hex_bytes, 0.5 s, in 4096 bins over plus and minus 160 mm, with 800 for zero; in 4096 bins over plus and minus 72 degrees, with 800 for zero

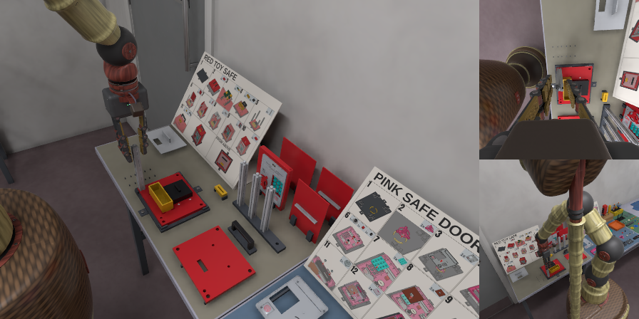R -242 547 684, 0 100 0, 81 0 58, 32. Base. Camera 1514, 4 63 77, 100 -7 0

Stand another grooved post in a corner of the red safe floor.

65D91D57C800800800BA3800800800
